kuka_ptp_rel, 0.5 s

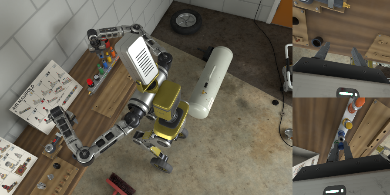R joints 98 29 -82 73 -87 103 -81, 530 -166 968, 0 0 -100, -81 -59 0, 16. L joints 122 73 -110 104 101 -98 30, 399 375 957, 0 0 -100, 0 -100 0, 70. Torso joints 316. Base. Camera -395 591 2234, 32 -40 -86, -88 -46 -12

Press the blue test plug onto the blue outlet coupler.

R: PTP_REL {A1 -1.65, A2 0.62, A3 -0.48, A4 1.28, A5 -0.83, A6 -1.64, A7 0.40}
R: GRIP(0.1)
